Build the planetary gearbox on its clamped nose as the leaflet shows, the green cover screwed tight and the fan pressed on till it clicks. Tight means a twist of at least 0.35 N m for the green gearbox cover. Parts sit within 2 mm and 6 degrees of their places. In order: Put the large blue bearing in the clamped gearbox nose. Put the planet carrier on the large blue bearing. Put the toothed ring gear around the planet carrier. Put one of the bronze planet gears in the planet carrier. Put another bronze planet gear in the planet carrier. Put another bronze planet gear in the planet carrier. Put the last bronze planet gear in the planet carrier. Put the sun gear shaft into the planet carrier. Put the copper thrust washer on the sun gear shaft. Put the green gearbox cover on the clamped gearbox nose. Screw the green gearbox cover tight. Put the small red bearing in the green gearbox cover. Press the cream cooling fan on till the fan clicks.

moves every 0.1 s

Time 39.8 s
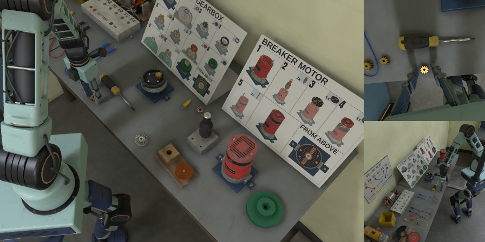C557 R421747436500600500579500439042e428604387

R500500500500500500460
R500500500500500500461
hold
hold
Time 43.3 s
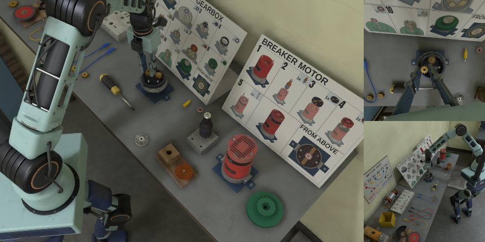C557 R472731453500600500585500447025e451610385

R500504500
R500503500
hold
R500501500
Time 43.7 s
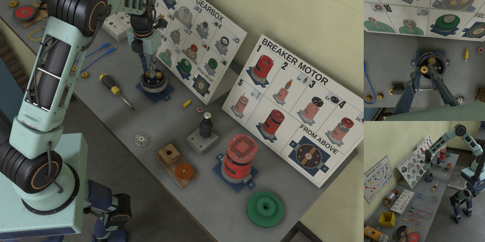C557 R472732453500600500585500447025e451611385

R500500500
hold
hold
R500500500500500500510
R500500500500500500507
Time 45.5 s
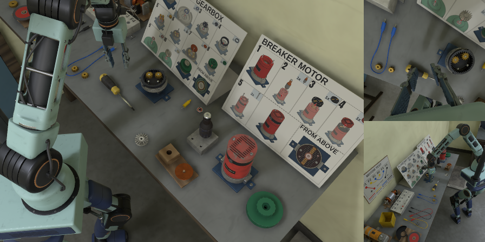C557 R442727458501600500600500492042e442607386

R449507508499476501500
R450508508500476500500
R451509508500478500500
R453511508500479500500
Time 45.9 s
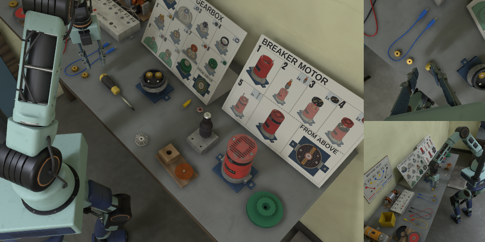C557 R420731462501600499596500527042e437610392

R460513507500481500500
R468515505501485501500
R479518503501490501500
R489517502
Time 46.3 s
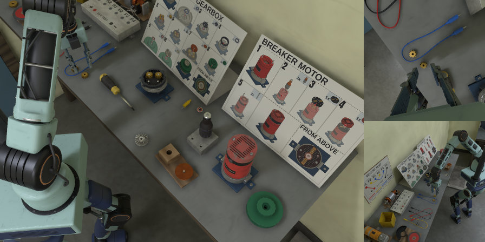C557 R408738464500600500589500546042e432614398

R497514501500498500500
R501508500
R501504500
hold
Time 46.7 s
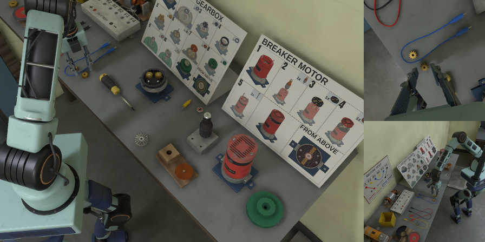C557 R408741464500600500588500547042e432617400

hold
R500500500
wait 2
R500505500500507500500
R500509499500513500500
R500510499500511500500
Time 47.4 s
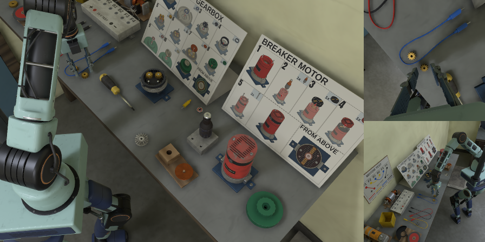C557 R408743464500600500592500538042e431617400

R500509500500506500500
R500507500500503500500
R500505500
hold
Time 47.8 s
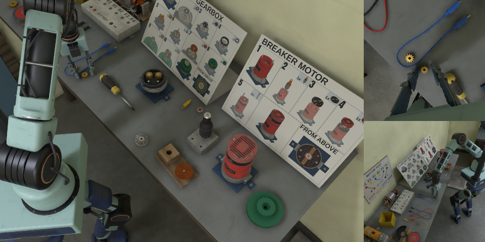C557 R408746464500600500595500533042e430619402

R500501500
R500500500500500500460
R500500500500500500460
R500500500500500500461
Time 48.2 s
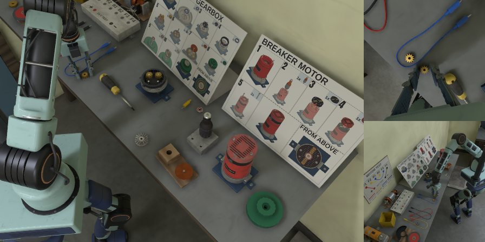C557 R408747464500600500595500533029e430619402

hold
hold
hold
hold
hold
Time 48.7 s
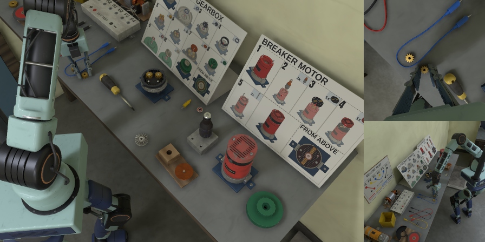C557 R408747464500600500595500533025e430619402

R500491500
R501481500
R507471498500501501500
R515468496500502501500
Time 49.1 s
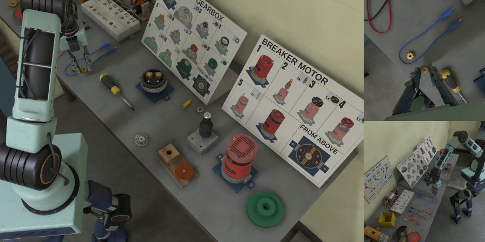C557 R410737463500600500595500532025e431615398

R529470492500504500500
R540476489499506500500
R547482487499507500500
R550486487499508500500
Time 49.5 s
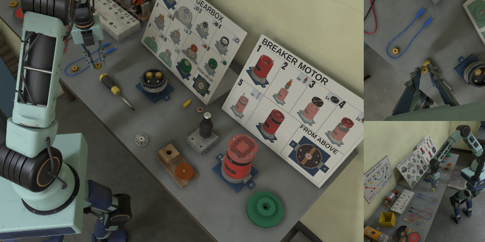C557 R428728458500600500597500523025e438607389

R551489487500508500500
R551491487500507500500
R550493487500507500500
R551494487499508499500
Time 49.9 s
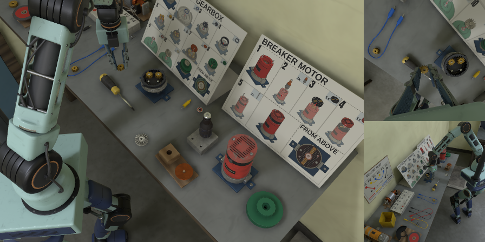C557 R450724452499600500599501511025e445604381

R552495487499508499500
R550496487500508500500
R549498487500507500500
R545502488500506499500
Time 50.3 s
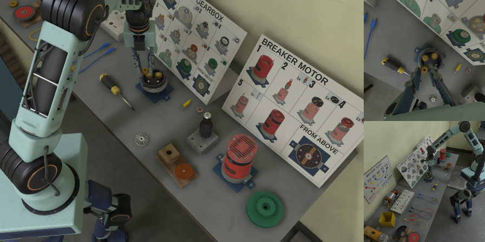C557 R472723447499600500600501500025e452604376

R535507491500505499500
R524511494500504499500
R512514497
R504513499
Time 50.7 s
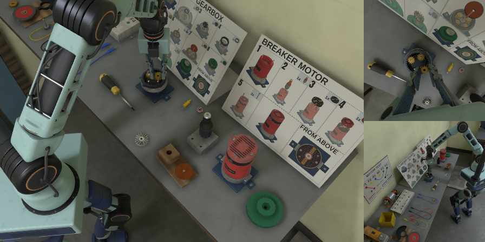C557 R481728445500600500600500495025e457607376

R500509500
R499504500
hold
hold
R500500501
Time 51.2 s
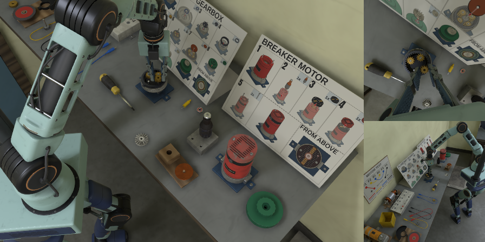C557 R481729444500600500600500496025e458608377

hold
hold
hold
R498501500
R497503500
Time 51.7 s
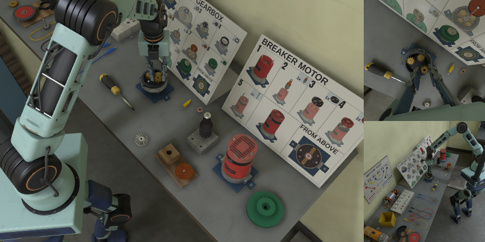C557 R480730445500600500600500496025e458608377

R498504500
R499505500
R500504500
R500503500
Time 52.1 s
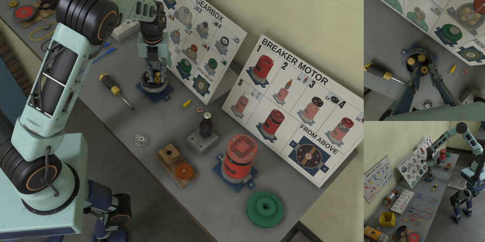C557 R480732445500600500600500496025e458609378

R500502500
R500502500
R500502500
hold
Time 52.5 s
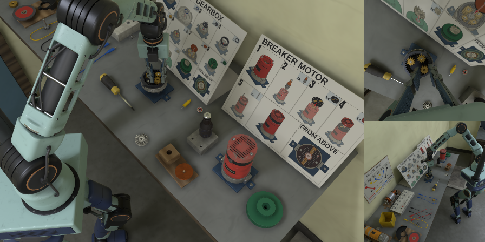C557 R480732445500600500600500496025e458609378

hold
R500500500500501500510
R500500500500501500507
hold
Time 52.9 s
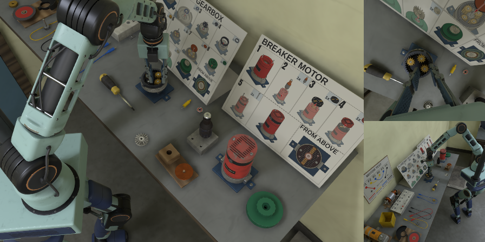C557 R480732445500600500600500495033e458609378

hold
hold
hold
R499494500
R497487501500499500500
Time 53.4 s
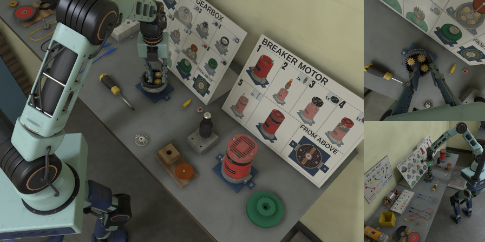C557 R480731445500600500600500495033e458609378

R486485505500497500500
R473486509500495500509
R461490513500493500500
R454494515500492500500
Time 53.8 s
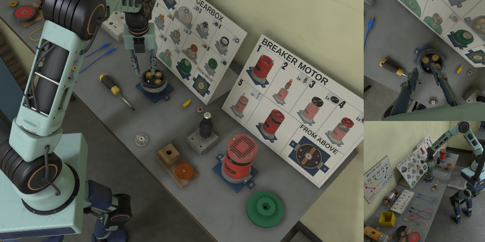C557 R467725449500600500600500503042e453606378

R451497516499491500500
R450499516499491501500
R452500516500491501500
R452501516501491500500
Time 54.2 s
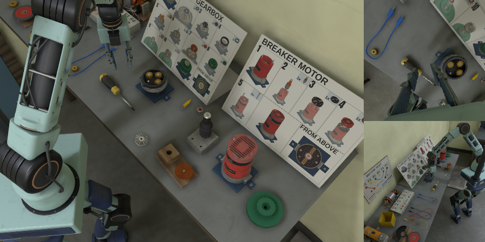C557 R445725456500600500599500517042e446606383

R451501516500491500500
R451502516500492500500
R452503516500492500500
R452504516500491501500
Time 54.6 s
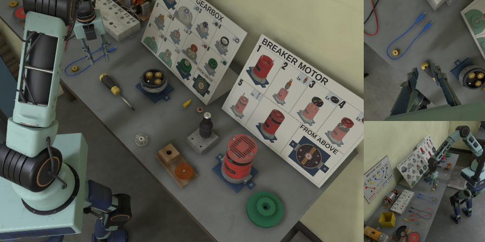C557 R424726463501600499595500530042e438608390

R451506516501491501500
R454509515501492500500
R457512514500492500500
R462515512500493500500
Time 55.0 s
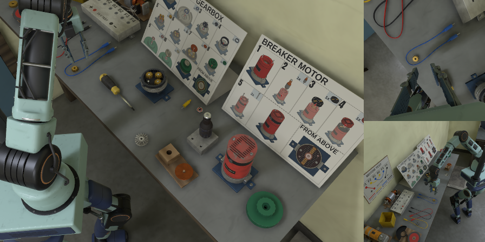C557 R404730470501600499591500542042e430614398

R471520509501495501500
R480524507501496501500
R490522504
R497516501
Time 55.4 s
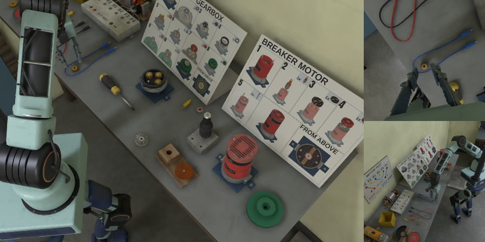C557 R397740472500600500589500546042e426621405

R500508500
R500504500
R500502500
hold
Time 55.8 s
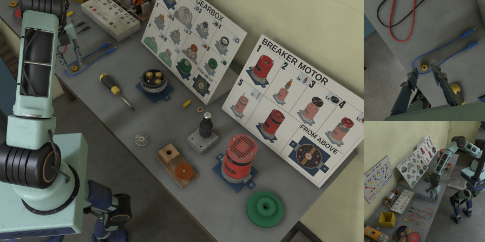C557 R397742472500600500589500546042e426622405

hold
hold
R500502500500505500500
R500504500500510500500
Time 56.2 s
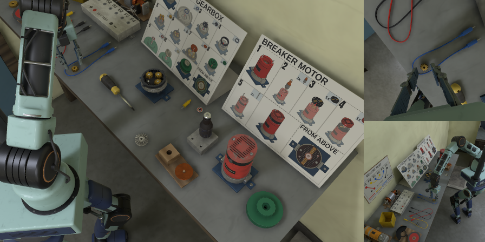C557 R397742472500600500591500541042e425622405

R500507500500513500500
R500508500500514500500
R500508499500510500500
R500506500500505500500
